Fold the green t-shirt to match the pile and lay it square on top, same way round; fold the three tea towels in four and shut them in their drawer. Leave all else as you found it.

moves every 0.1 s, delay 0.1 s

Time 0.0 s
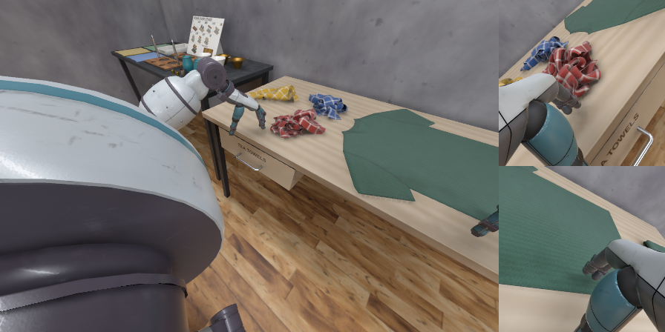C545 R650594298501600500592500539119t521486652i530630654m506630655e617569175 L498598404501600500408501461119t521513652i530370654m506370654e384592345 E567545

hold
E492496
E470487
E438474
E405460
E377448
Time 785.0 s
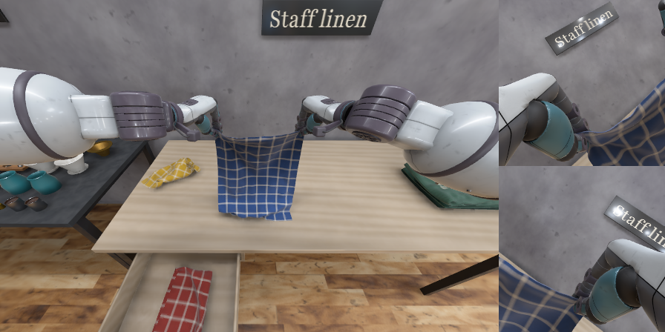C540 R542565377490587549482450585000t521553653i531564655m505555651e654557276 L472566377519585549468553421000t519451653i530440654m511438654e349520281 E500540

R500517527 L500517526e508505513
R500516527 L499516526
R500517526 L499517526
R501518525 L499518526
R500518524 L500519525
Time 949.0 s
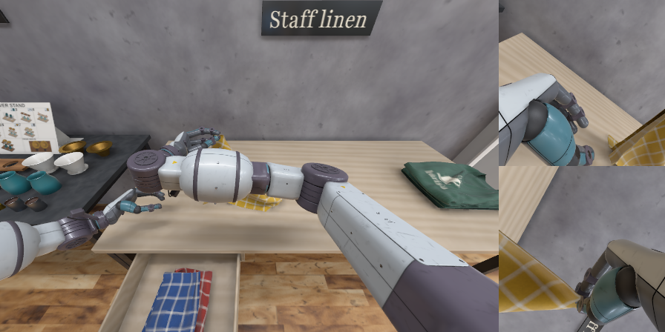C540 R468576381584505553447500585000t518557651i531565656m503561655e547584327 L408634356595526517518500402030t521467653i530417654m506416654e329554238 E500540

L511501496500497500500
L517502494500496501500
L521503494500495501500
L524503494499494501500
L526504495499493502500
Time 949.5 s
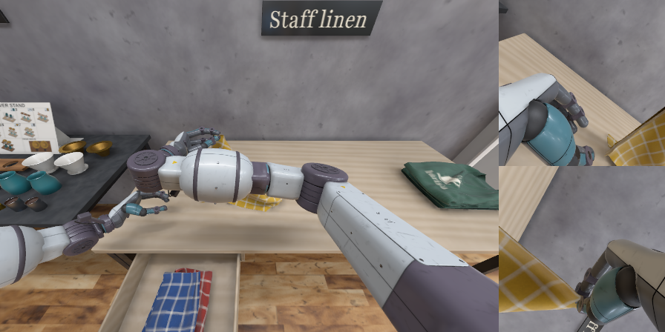C540 R468576381584505553447500585000t518557651i531565656m503561655e547584327 L415635354593527523524500403032t521468653i530416654m506416654e329556237 E500540

L526504497500493502500
L526505498500493502500
L525505499499494502500
L525506501499494501500e504508514
L524505504500493501500
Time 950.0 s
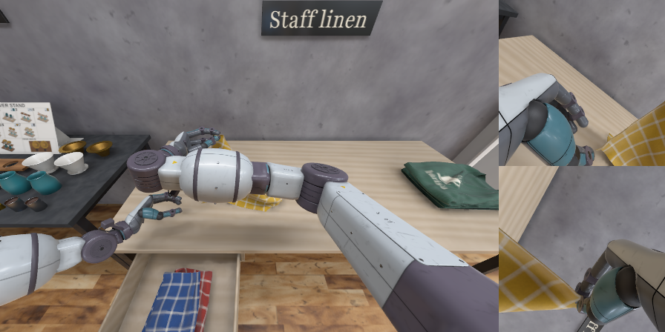C540 R468576381584505553447500585000t518557651i531565656m503561655e547584327 L429638354589531534536499407032t521468653i530416654m506416654e331560240 E500540

L525506506500494502500
L525507507499494503500
L524507510499494502500
L522507512499496501500
L520508513
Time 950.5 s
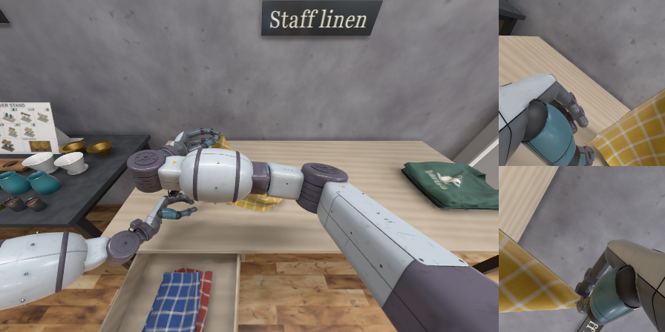C540 R468576381584505553447500585000t518557651i531565656m503561655e547584327 L442641358584534543546500411032t521468653i530416654m506416654e335567251 E500540

L517507513
L514506513
L510504510
L507503507
L503502504
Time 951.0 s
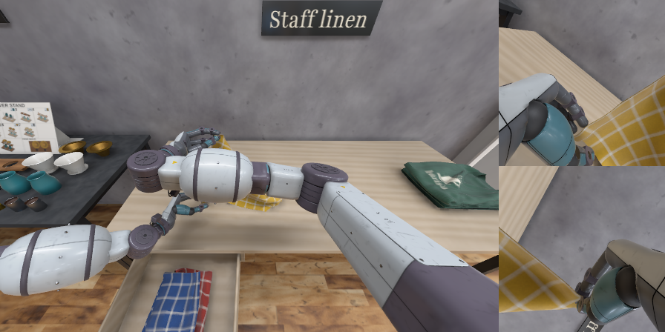C540 R468576381584505553447500585000t518557651i531565656m503561655e547584327 L449644364583534544547500412032t521468653i530416654m506416654e339572259 E500540

hold
hold
hold
L501500500t500498500i500503500m500503500
L502501501t501493498i500504499m500502499
L502501501t500499500i500501500m500501500
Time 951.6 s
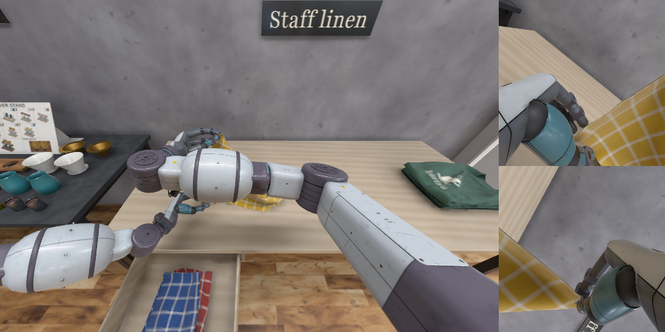C540 R468576381584505553447500585000t518557651i531565656m503561655e547584327 L450645365583534544547499412029t521467653i530418654m506417654e340572260 E500540

L502501501t500497500i500502500m500503500
L502501501t500499501i500503501m500504501
L502501501t500497500i500504500m500504500
L502501501t500497500i500505500m500505500
L502500501t500496500i500505500m500505500
